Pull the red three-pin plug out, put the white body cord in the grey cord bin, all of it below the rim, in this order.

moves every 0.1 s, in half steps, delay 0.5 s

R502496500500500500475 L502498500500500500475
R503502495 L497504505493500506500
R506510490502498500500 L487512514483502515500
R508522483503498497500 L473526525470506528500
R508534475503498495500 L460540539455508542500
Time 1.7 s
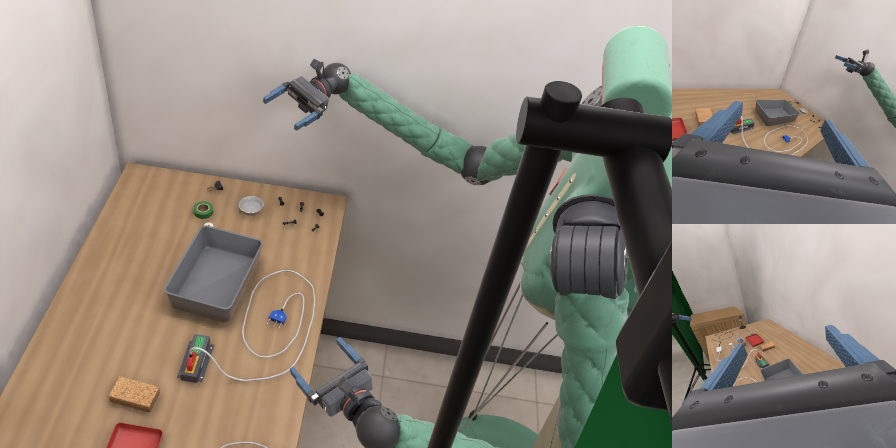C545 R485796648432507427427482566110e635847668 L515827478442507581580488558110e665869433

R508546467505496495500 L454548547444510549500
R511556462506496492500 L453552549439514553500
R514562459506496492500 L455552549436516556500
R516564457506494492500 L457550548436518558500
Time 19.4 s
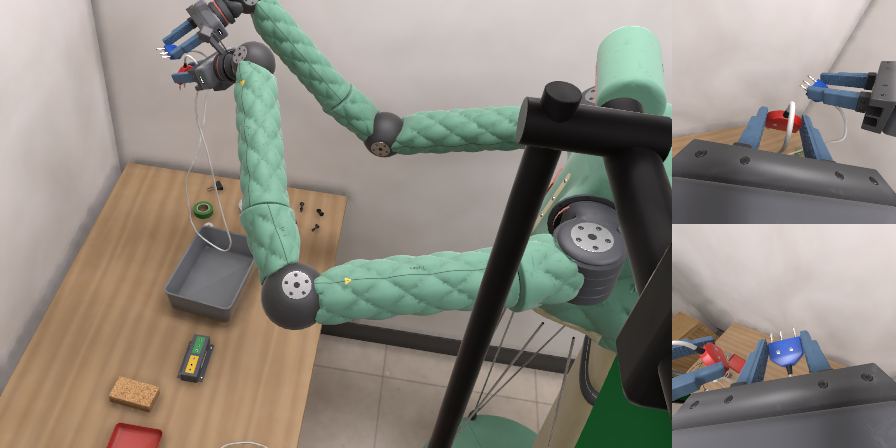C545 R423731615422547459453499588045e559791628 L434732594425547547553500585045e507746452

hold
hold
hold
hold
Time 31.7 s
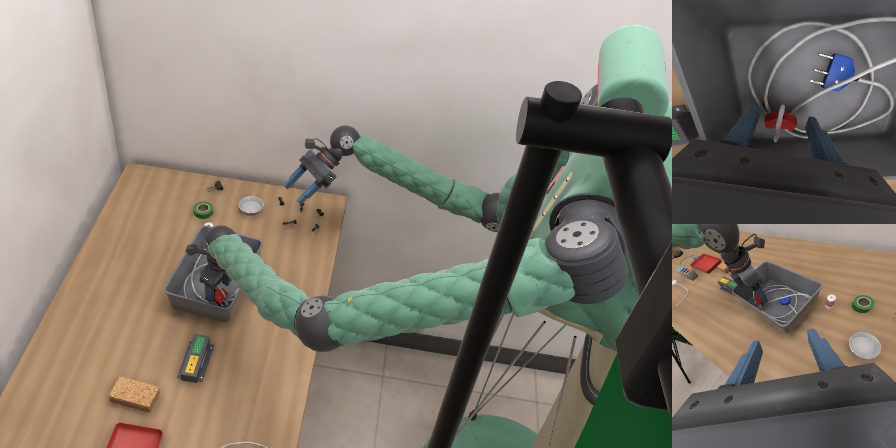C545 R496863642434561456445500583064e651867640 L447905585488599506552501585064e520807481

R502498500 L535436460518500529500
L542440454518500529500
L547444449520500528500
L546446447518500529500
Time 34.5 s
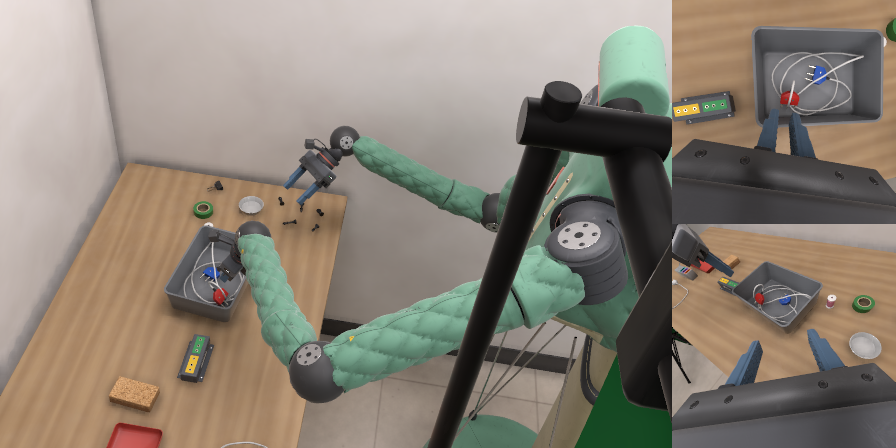C545 R496863642434562457445500583064e651867640 L453880576470594517549500587016e518796453

L493558504499500496500
L496556501497500497500
R501496498 L498548499
L500540500500494498500
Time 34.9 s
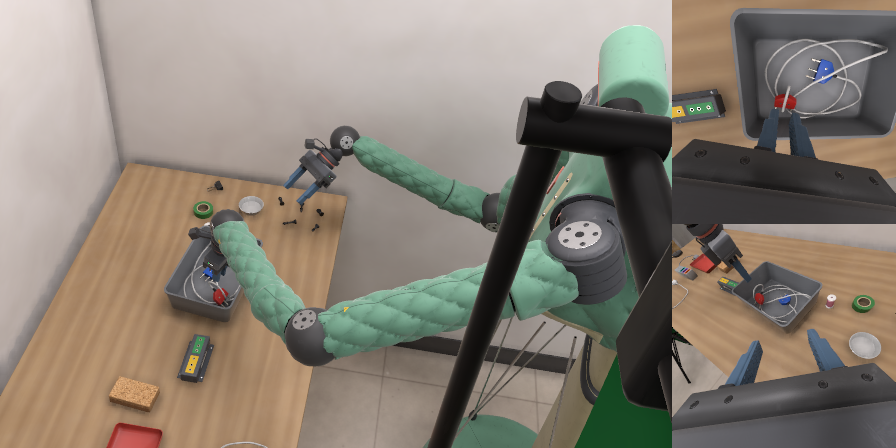C545 R496864642434562456445500583064e651867640 L448890582487599507548500588016e517799472

L498532499500482500500
L496522499500472500500
L497516497500466500500
L497512495500464502500
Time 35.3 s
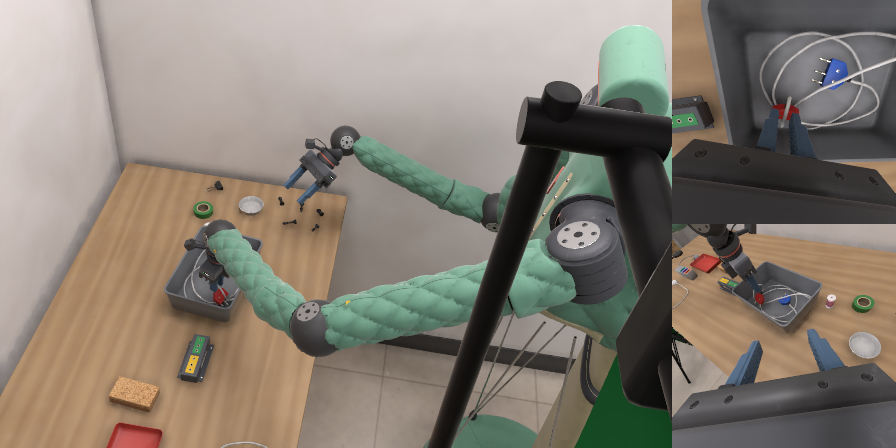C545 R496863642434561456445500583064e651867640 L447902583490599505548500588016e519805480

L499506496500462502500
L500502494500462500500
L502500493500462500500
L502500493500462500500e503504534
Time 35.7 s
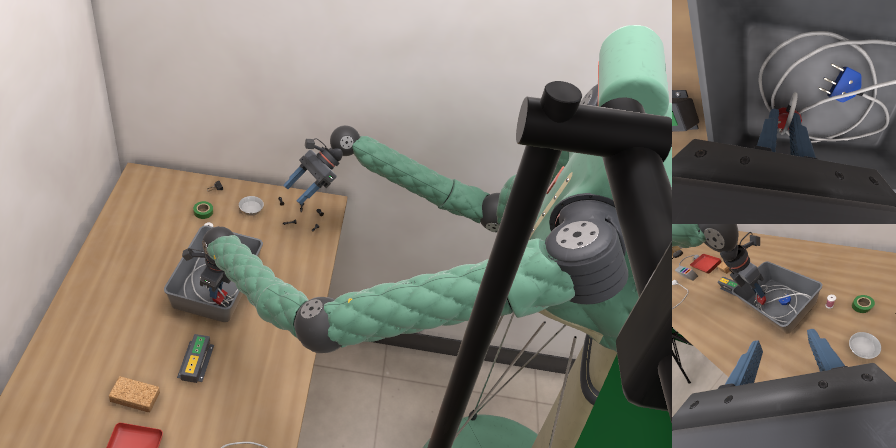C545 R496863642434561456445500583064e651867640 L446909583491600503531500595016e521808484

L502498493498466500500
L501498496498476500500
L503500497500488500500
hold
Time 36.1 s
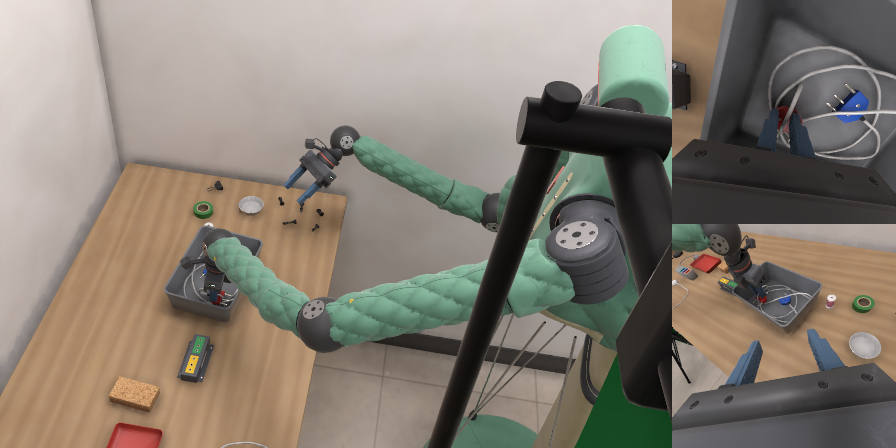C545 R496863642434561456445500583064e651867640 L445910582490599500499500600016e522810485

hold
L501482498500502500507
L501466498500502502524
L501454496502506508500
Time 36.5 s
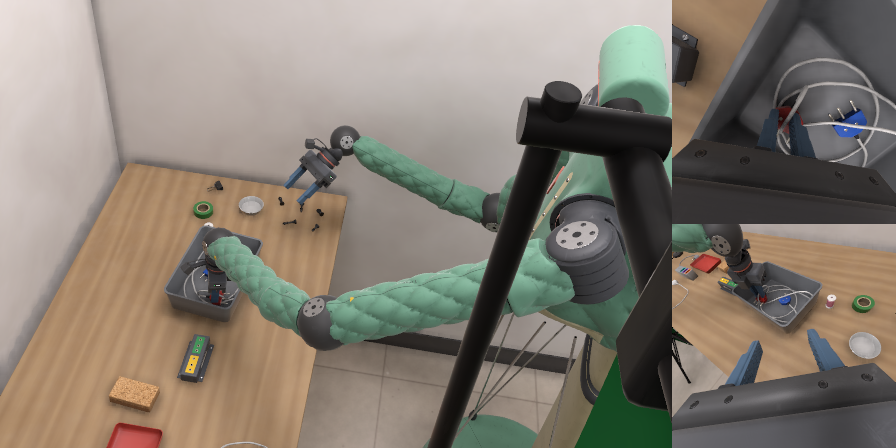C545 R496863642434561456445500583064e651867640 L445911581490599498484500599017e522810487

L503448495503512514500
L503436495505518519500
L505430495506522523524
L508430490505522528500
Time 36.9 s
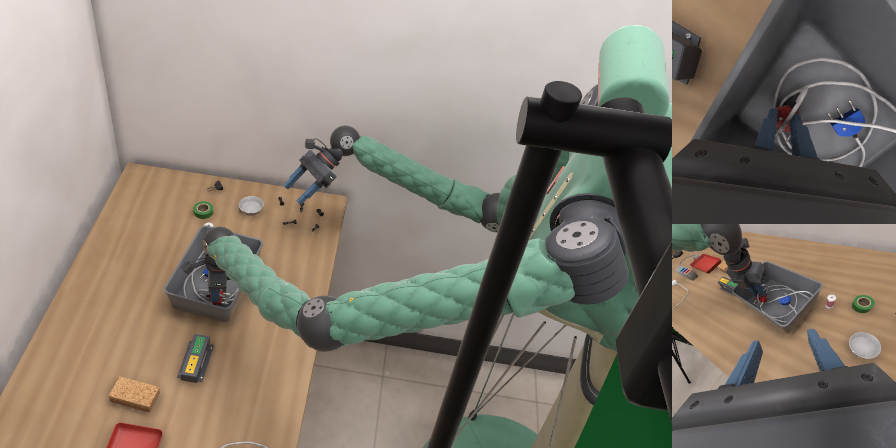C545 R496863642434561456445500583064e651867640 L445907581489599498484500599041e521808484

L515436486505522528500e492474446
L522444480507524527500
L528448472506524525500
L534454464505522526500
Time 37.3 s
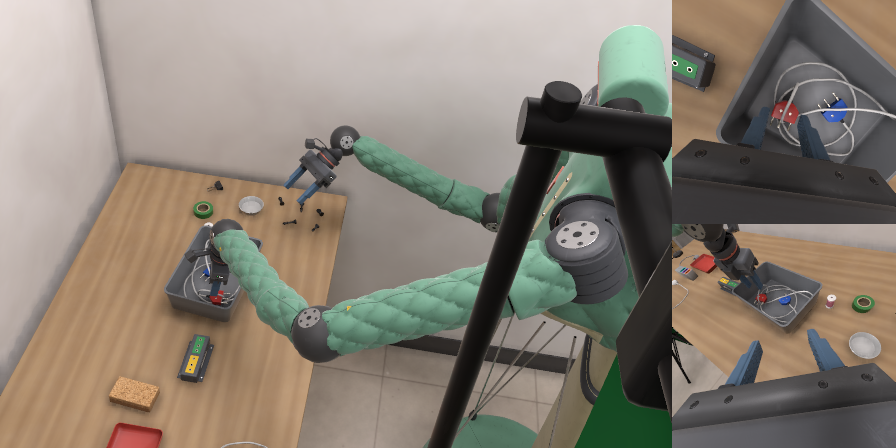C545 R496863642434561456445500583064e651867640 L446895580476597504497496600061e519804472

L538456463505522528500
L540460463507522527500
L542460462506522525500
L542460462505524526500
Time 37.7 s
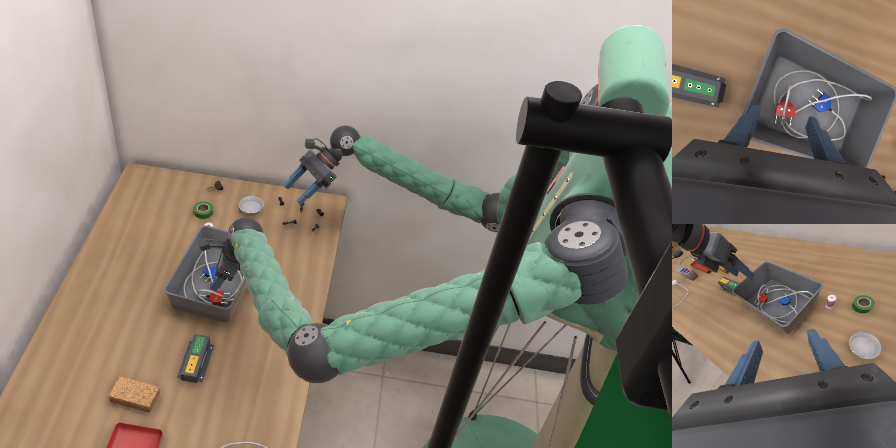C545 R496863642434561456445500583064e651867640 L451881575456588515518493598065e518798455

L542458462505524528500
L539460465506522525500
L537464468506520523500
L529472476504514517500
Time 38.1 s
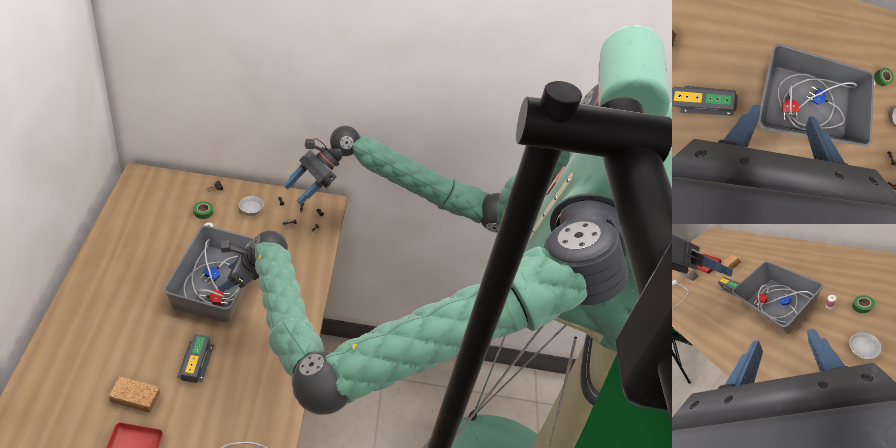C545 R496863642434561456445500583064e651867640 L458874568444579525533493594065e522795437

L521480484501510512500
L511488495501506506500
L504494499500502502500
hold
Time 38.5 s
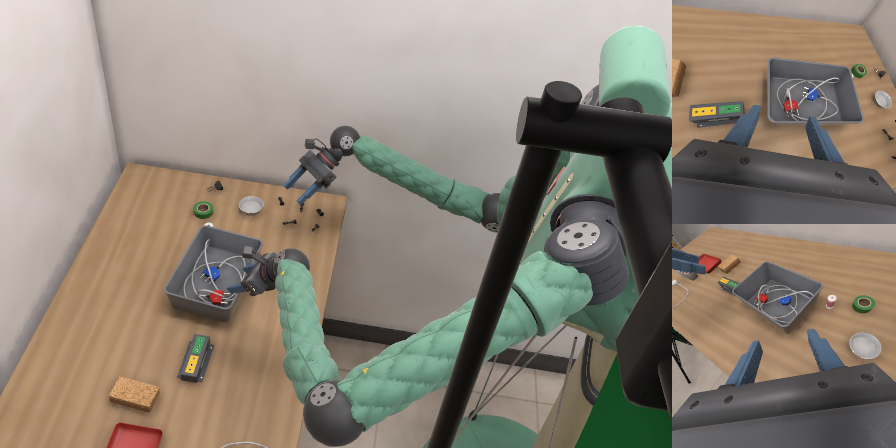C545 R496863641434562456445500583064e650867640 L466865560435566538549498587065e528793421

hold
hold
hold
hold
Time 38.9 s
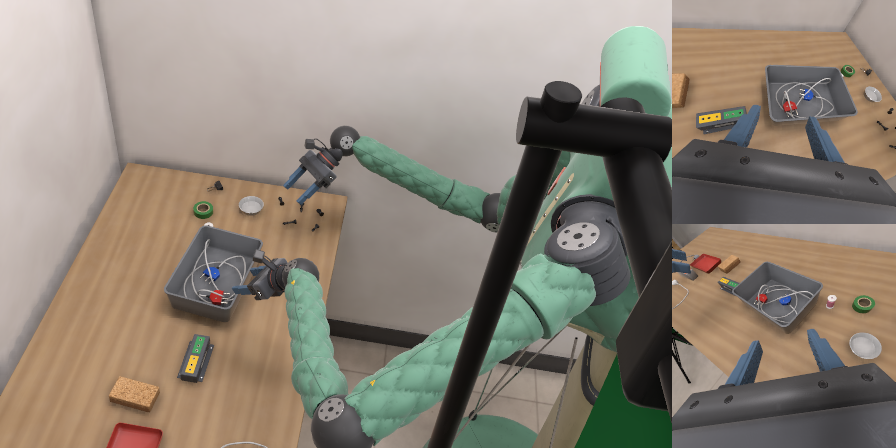C545 R496863641434562456445500583064e650867640 L469863558434562542553500585065e531793416

hold
L502498501
hold
hold
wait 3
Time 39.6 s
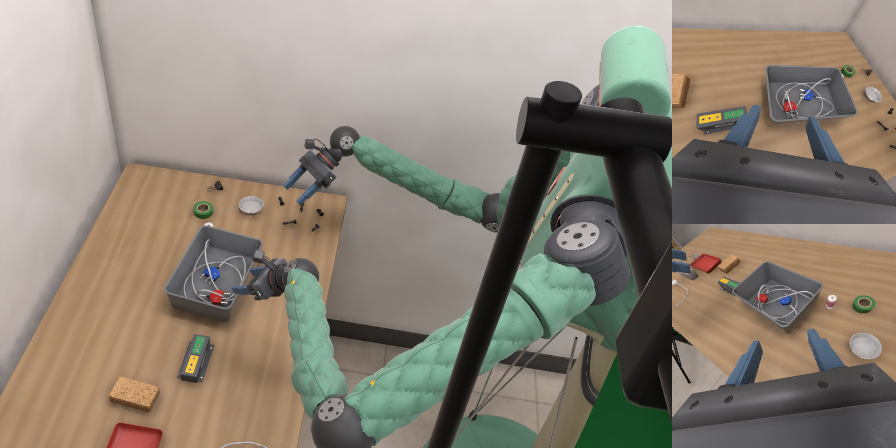C545 R496863641434562456445500583064e650867640 L469863558433562542553500585065e531793416

hold
hold
hold
hold
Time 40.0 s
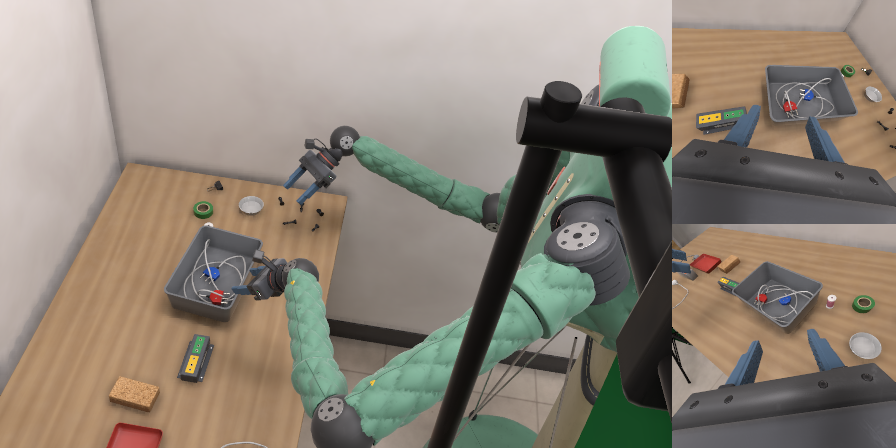C545 R496863642434562457445500583064e650867640 L469863558434562542553500585065e531793416

hold
hold
hold
hold
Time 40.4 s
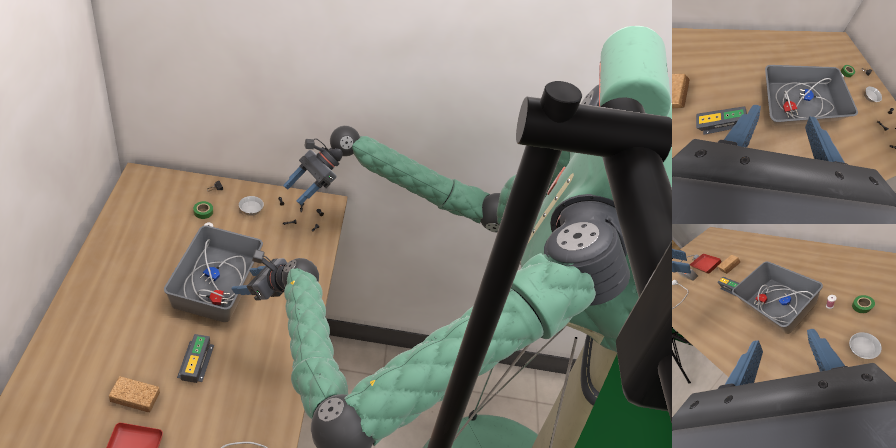C545 R496863642434562457445500583064e650867640 L469863558434562542553500585065e531793416

done
